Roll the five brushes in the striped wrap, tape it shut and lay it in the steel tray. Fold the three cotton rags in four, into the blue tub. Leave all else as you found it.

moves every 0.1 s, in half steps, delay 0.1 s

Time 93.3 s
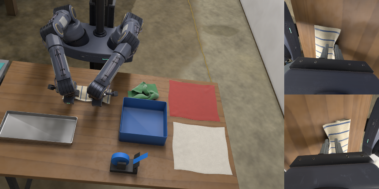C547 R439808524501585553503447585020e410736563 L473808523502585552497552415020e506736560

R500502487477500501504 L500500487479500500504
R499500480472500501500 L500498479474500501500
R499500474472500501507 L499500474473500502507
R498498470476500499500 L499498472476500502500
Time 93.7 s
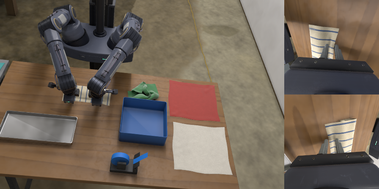C547 R438808519501593536503464593027e407728566 L473808518501593536497536407024e509729563

R498494470480500501503 L499496472480500501506
R499492474480500501500 L499492472480500501500
R500488482482500500510 L499488480482500500510
R499478493484500500500 L499478493484500500500
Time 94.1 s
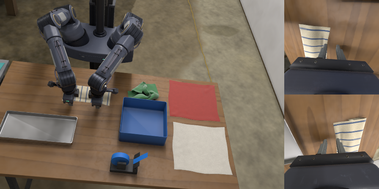C547 R438807513501598522503478598040e406724568 L473807512501597522497522403040e509725564

R500470503490500501510 L500470506487500500510
R501468510490500501500 L501468510490500501500
R501472510490500501500 L499472508493500501500
L500482506
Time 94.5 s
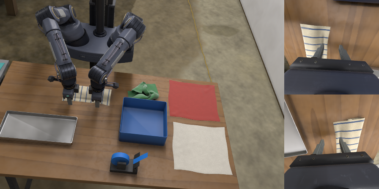C547 R438801514500599514503486599050e404717572 L473801513500599515497515401050e512718568

R500494503 L501494504497500500500
hold
hold
R482488510506500500505 L488494529496500501515
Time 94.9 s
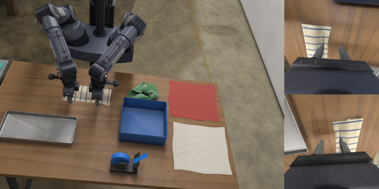C547 R438800515500599514503486599050e404716572 L473800514501599513497513401050e512716569

R462478520513500500510 L474488559490500501530
R445468531514500498500 L464484581489500499500
R442466536513500500515 L461488583490500501533
R444466540516500500500 L463498571490500501500
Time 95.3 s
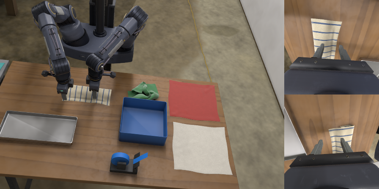C547 R428795520501597523503477597065e398713575 L466798529500600506497506400061e513705578

R454470542518500500505 L467506551493500501525
R466474540518500500500 L473514536494500500500
R473478539518500500500 L480520525494500500500
R483484533516500500500 L490526513
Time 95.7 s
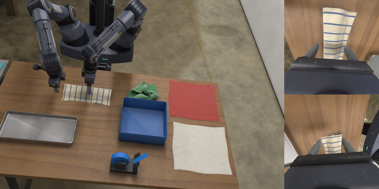C547 R420789528501593536503464593070e393711578 L460801537501600500497500400086e510701581

R492490525513500500500 L498530504498500501500
R497492521510500499500 L501536502
R497494515508500501500 L501536502
R498494513508500501500 L501530502
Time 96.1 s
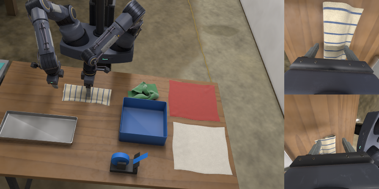C547 R418787533501590543503457590070e392711578 L460809537500600500497500400086e509704578

R501496510508500501500 L501518502
L501508502
R500498503502500499500 L501502502
R500498503
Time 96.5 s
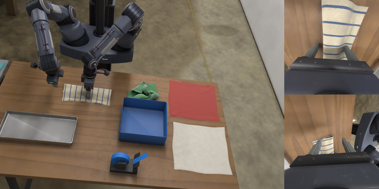C547 R418787534501588547503453588070e393712577 L460812537500600500497500400086e508705577

L500500503500500500496
hold
hold
L501498502500500500496
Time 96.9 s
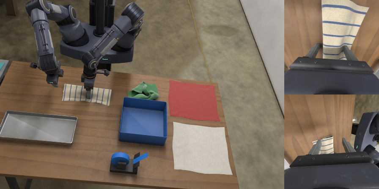C547 R418787534502588547502453588070e392712577 L460812537500600500497500400082e508705577

hold
L500498500500500500496
hold
L500498503500500500496
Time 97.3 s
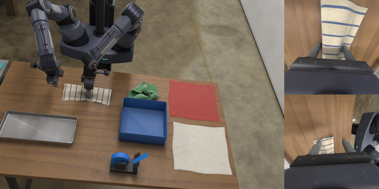C547 R418787534502588547502453588070e392712577 L460812537500600500497500400074e508706577

hold
L501498502500500500496
hold
L501498502500500500496
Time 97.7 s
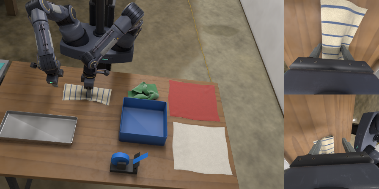C547 R418787534502588547502453588070e392712577 L460812537500600500497500400066e508705577

hold
L501500502498500501496
hold
L501498502500500500496
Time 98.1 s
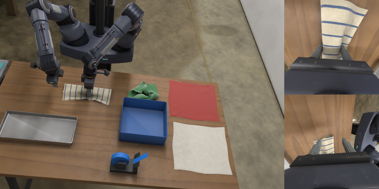C547 R418787534502588547502453588070e392712577 L460812537500600500497500400058e508705577

hold
L498498501500500500496
hold
L500500503500500500496
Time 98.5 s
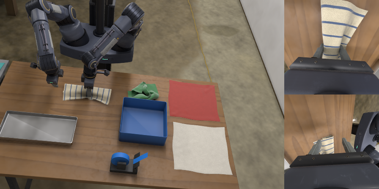C547 R418787534502588547502453588070e392712577 L460812537500600500497500400046e508705577

hold
L501498502500500500496
hold
L501498502500500500496
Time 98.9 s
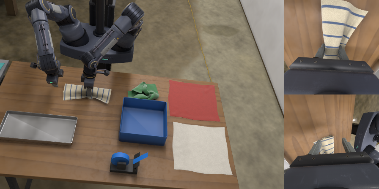C547 R418787534502588547502453588070e392712577 L460812537500600500497500400041e508705577

hold
hold
hold
L501500502500500500496
hold
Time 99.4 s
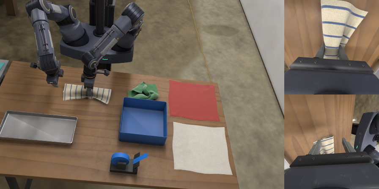C547 R418787534502588547502453588070e392712577 L460812537500600500497500400041e508706577

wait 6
L501498502500500500505
hold
hold
hold
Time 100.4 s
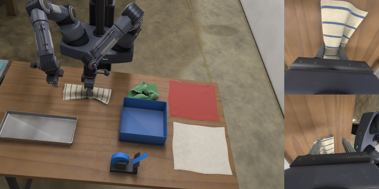C547 R418787534502588547502453588070e392712577 L460812537500600500497500400041e508706577

hold
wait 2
L498492501493500501504
L500484503487500500500
L500476506484500500500
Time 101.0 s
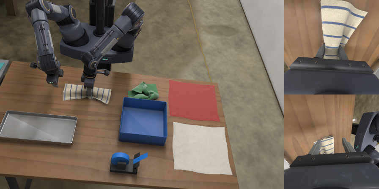C547 R418787534502588547502453588070e392712577 L460811537500600497497497400040e508703579

L501474504484500500504
L501478504482500500504
L501482504477500501504
L501482504473500502504
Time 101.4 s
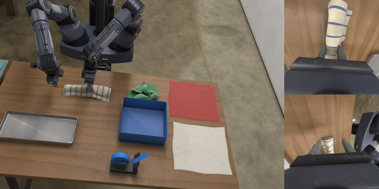C547 R418787534502588547502453588070e393712577 L460806538500599484497484401031e507697586

L501484504472500501504
L501484507473500499500
L499484508473500499493
L501486510473500502500e467478541
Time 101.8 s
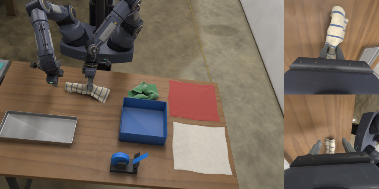C547 R418787534502588547502453588070e393712577 L460803539499593464497464407020e501691595

L502488509473500502493e461480544
L502488509472500501500e449484548
L499486508473500499494e443488551
L501486507474498501500e445494547
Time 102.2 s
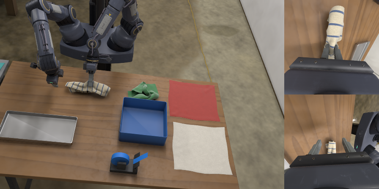C547 R418787534502588547502453588070e393712577 L460801541498584446497446416015e491687606

L502488506473498502494e455498533
L502488509472500501500e469502519
L501488507472500501497
L500488506472500501500
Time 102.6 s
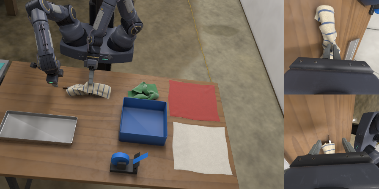C547 R418787534502588547502453588070e393712577 L460798542498572430497430428003e484687611

L501488507472500501497
L499488508470500502500
L501488507471500503500
L501490507473500502504
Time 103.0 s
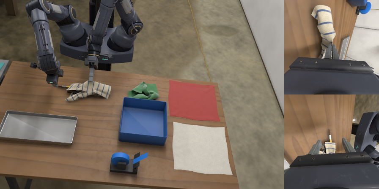C547 R418787534502588547502453588070e393712577 L460796543498555417498417445002e479690609

L500490506472500501500
L500490506469500500500e439534497
L502492506469500500500e435542498
L501494504470500502500e435548495
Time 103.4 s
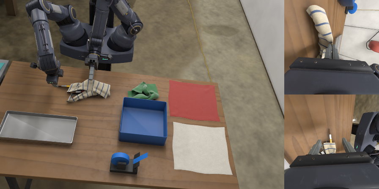C547 R418787534502588547502453588070e393712577 L460794544497536407499407464002e467697608

L501494504470500502500
L501492504467500502500
L503492503470500502500
L503494503482500500500
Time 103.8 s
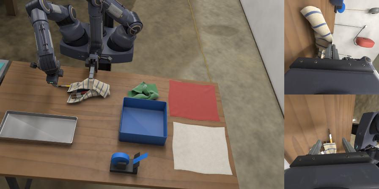C547 R418787534502588547502453588070e393712577 L460793545496512401500401488002e454708607

hold
L501498502
hold
hold
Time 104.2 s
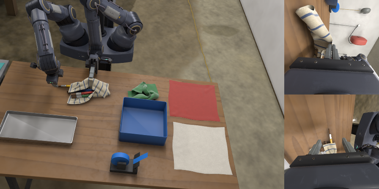C547 R418787534502588547502453588070e393712577 L460792545496509400500400491002e453710607

hold
L502502506510500499500
L502504509521500500500
L502502512526500499500
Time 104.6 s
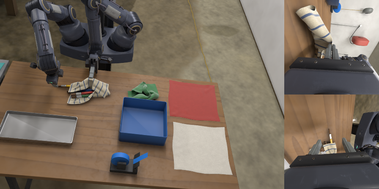C547 R418787534502588547502453588070e393712577 L460793546497516401499401484002e457705607

L501502517526500499500
L501502520528500499500
L501502520528500499500
L503502521526500499500
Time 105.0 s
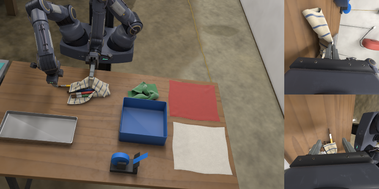C547 R418787534502588547502453588070e393712577 L460794549497536407499407464002e469695610

L503504521526500499500
L501506520527500498500
L501508517528500499500e545472516
L501510517528500499500e540478513
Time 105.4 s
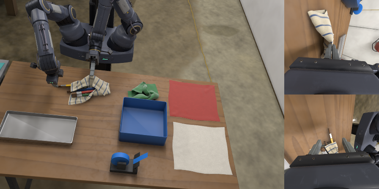C547 R418787534502588547502453588070e393712577 L460795553497554416498416446002e479688613

L501512520528500499500e536484509
L501516520528500499500e534486506
L503516519526500499500
L501516517528498499500
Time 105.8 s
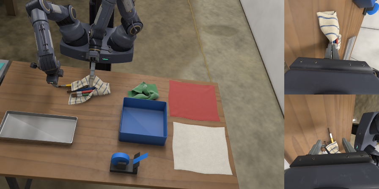C547 R418787534502588547502453588070e393712577 L460799557498570429497429430002e486685615

R501498502 L501518517528498499500
L503520516528500499500
L503522516530500498500
L502524514531500500500
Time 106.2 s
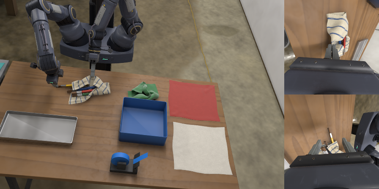C547 R418787534502588547502453588070e393712577 L461803560499584446498446416002e490684613

L500524516531502500500
L500520513531502500500
L502514512528500499500
L502506509518500500500
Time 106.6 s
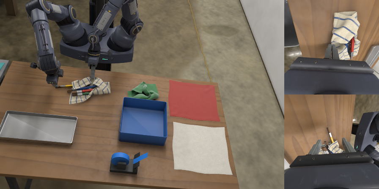C547 R418787534502588547502453588070e393712577 L461808563499595468497468405002e498686603

hold
L500500503
hold
hold
